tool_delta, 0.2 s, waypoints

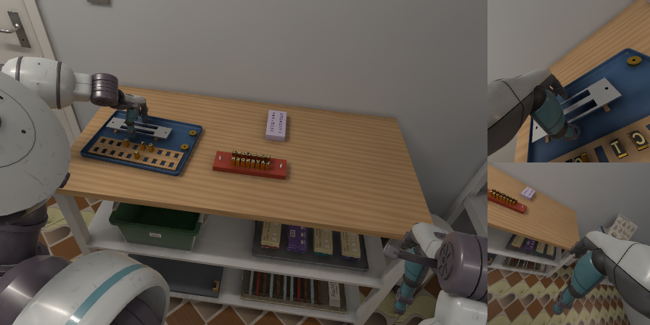R 355 594 328, 0 100 0, 43 0 90, 119, tips 21 -13 152, 30 130 154, 6 130 155. L -346 804 1010, 1 100 0, -21 0 -98, 49, tips 21 -10 153, 21 -105 155, 9 -55 93. Base. Camera 831, 4 69 72, 100 -6 0

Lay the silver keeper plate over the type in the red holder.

R500500500t500500500i500500500 L500500500500500500495t500495500i500504500m500500499 B500500500
